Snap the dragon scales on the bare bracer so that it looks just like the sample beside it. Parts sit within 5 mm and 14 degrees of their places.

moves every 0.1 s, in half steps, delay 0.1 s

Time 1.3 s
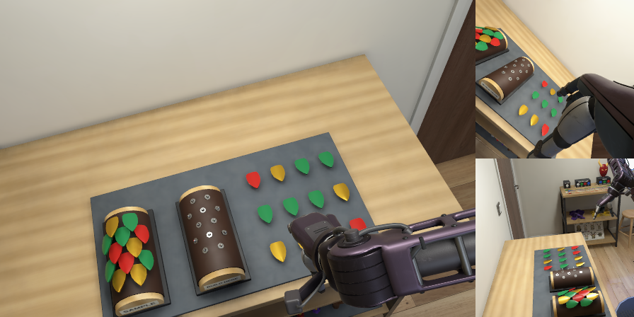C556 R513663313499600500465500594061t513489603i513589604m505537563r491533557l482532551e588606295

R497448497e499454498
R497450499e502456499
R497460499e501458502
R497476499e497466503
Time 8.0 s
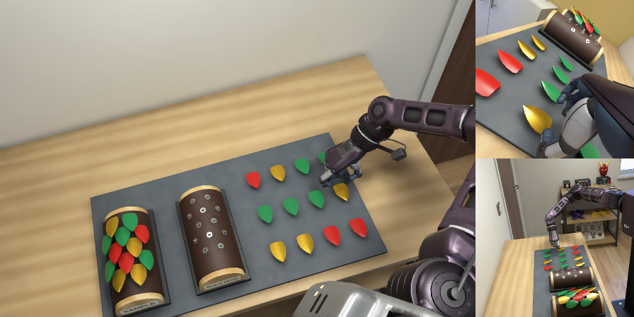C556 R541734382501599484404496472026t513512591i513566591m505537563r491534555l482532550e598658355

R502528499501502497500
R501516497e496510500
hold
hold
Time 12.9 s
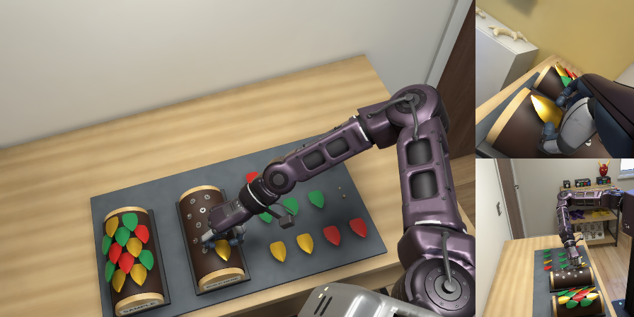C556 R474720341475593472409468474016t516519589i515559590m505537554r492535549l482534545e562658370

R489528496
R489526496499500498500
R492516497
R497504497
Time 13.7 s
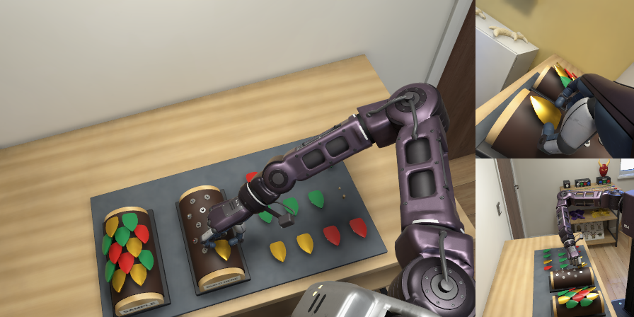C556 R474719341476593472409469474016t515519591i514557592m505537554r492535549l482534545e563657370

hold
Rt499502499i500498499
R499498498t501500500i500500499
Rt500498500i500502500
R501494497t500495500i500505500
R506482499t498492499i499508500m500500502r500500502l500500501
R518472501501500497500t498495499i499507500m500500505r500498502l500500502e520472495
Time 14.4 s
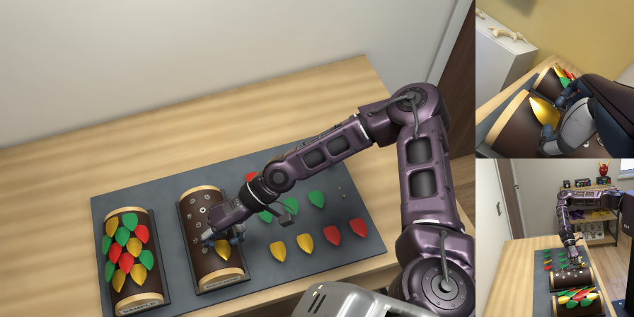C556 R475718341476593472409469474022t515514591i514562592m505537554r492535549l482534545e564656370

R544472506505500491500m500500505r500498503l500500503
R570480510509500485500t499501500m500500505r500499503l500500502e561462484
R587508513512502477500t500501500m500500504r500500502e570486480
R592536514514502472500r500500502l500500501e565510479
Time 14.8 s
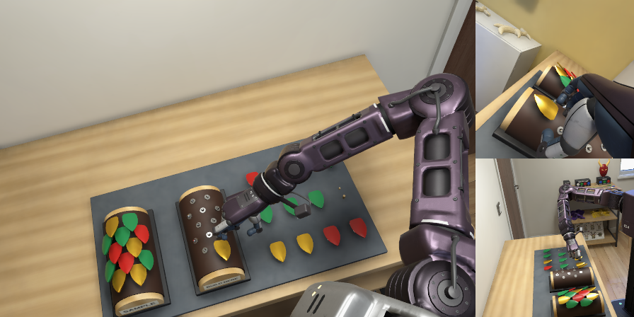C556 R488715343485596477406479473026t513513591i513566592m505536561r492533553l482534547e575650367

R582562511511500471500l500500501e550532484
R566574510509500476500l500500501e534540489
R543572507507500486500r500501501l500500501
R521556504r500501502l501499502
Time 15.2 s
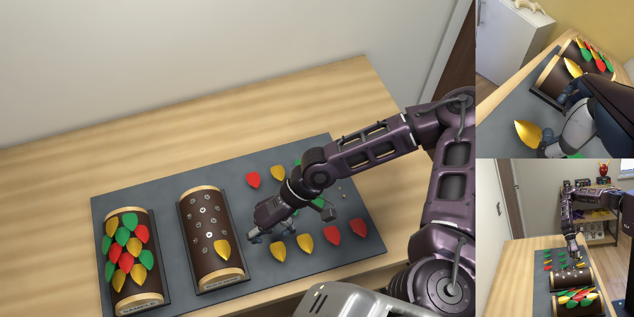C556 R502729346500599483404495473026t513513591i513566592m505536562r492533554l482534548e583656365

R506532499e503524497
Rl500500501e507518497
hold
hold
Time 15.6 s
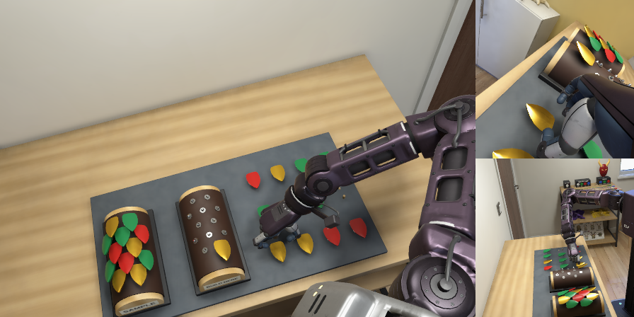C556 R503733346500599484404496473026t513513591i513566592m505536562r492534556l482533550e583660364

hold
R497512499501500497500
R497524499
R497530499
R497526499
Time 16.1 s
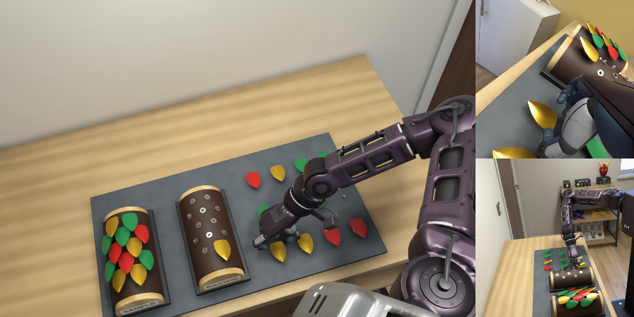C556 R503737347502599484404497473026t513513591i513566592m505536562r492534556l482533550e581661365

R499516498
hold
R499500498499500498500
hold
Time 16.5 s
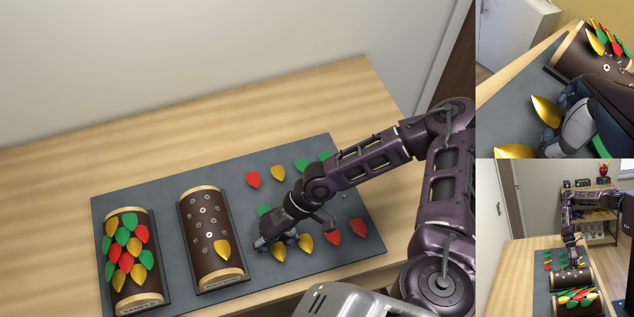C556 R503739347502599484404497473026t513513591i513566592m505536562r492534556l482533550e580662366

hold
hold
Rt500505500i500495500
hold
Ri500495500
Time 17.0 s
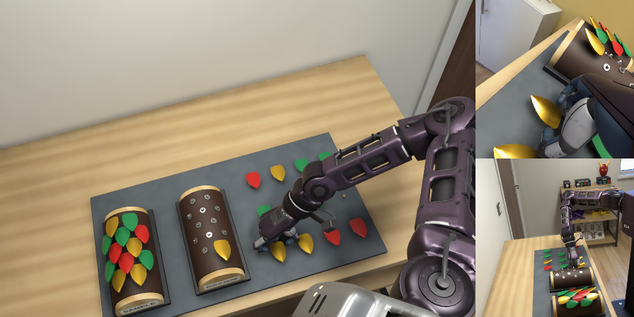C556 R503739347502599484404498473021t513516591i514563592m505536562r492534556l482533550e580662366

Ri501495500
Ri501495500
Rt501501500i501495500
Ri500499500
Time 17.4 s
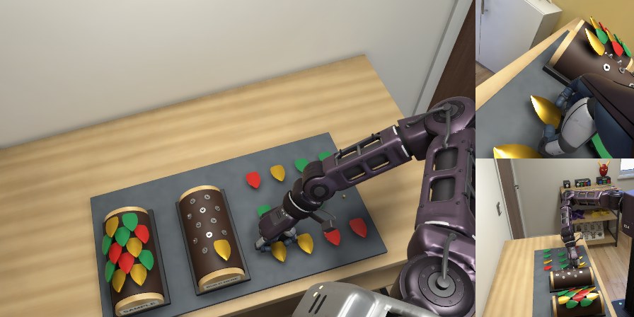C556 R503739347502599484404498473017t513517591i514558592m505536562r492534556l482533550e580662366

Rt500502499i500498499r500500499
Rt500504499i500496498m500500497r500500497l500500498
Rt500503499l501500498
R499494498t500504499i501495498
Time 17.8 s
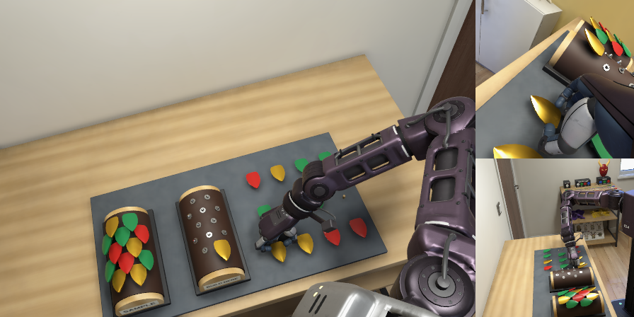C556 R503739347502599484404498473016t514519590i514558592m505537560r492534554l482533549e580662366

R498482496m500500497r500500498l501500498
R496464495502500499500r500500498
R491444495501500497500m500500497r500500498l500500498
R480430494501500493500
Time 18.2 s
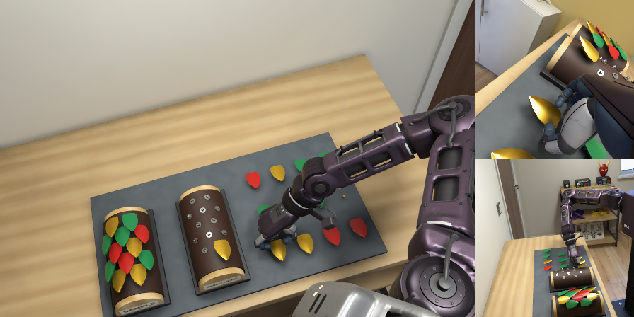C556 R502732346503599484404498473015t514519591i514558591m505537557r492534551l483533547e582659365

R465418490502500486500m500500498r500500498l500500498e470458511
R445416485503500481500e435446521
R430424481503500477500
R418438480503500477500
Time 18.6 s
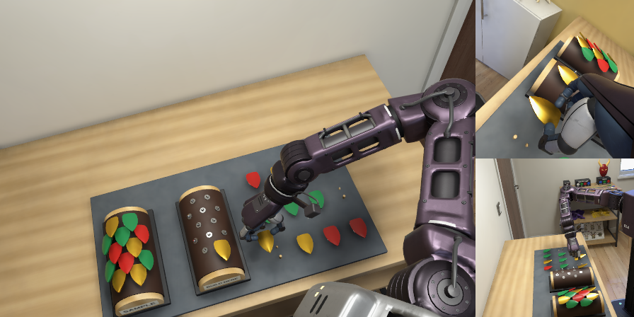C556 R493715344515598486404511473015t514519591i514558591m505537555r492534550l482533545e570649369

R409450477505500476500m500501499r499501499l500501499
R402464476505502476500
R401480474504502479500e368470489
R411504477502500486500e385486484
